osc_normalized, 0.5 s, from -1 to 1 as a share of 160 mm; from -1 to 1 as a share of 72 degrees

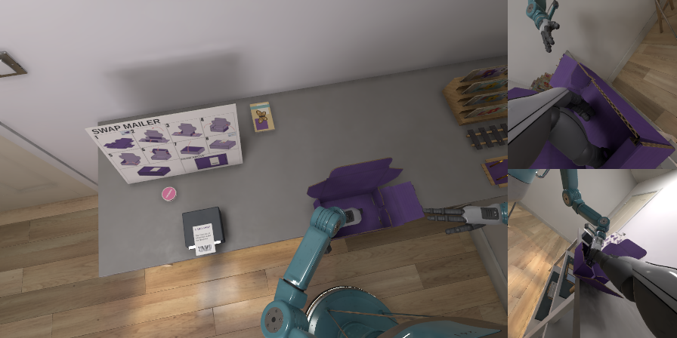R 369 -267 888, 14 29 -95, 41 85 32, 31, tips 61 100 77, 26 141 100, 4 151 105. L 493 22 817, 24 -5 -97, 13 99 -2, 61, tips 13 -9 124, 20 -85 124, 4 -86 125. Base. Camera 386 373 1812, 34 -11 -93, -31 -95 0

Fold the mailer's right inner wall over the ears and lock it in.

[0.000, 0.000, 0.000, 0.000, 0.000, 0.000, -1.00, -0.333, -0.592, 0.236, -0.018, -0.173, 0.106, 0.000, -0.252, 0.122, 0.000, 0.000, 0.000, 0.000, 0.000, 0.000, -0.30, 0.000, 0.000, 0.000, 0.000, 0.000, 0.000, 0.000, 0.000, 0.000, 0.000, 0.000, 0.000]
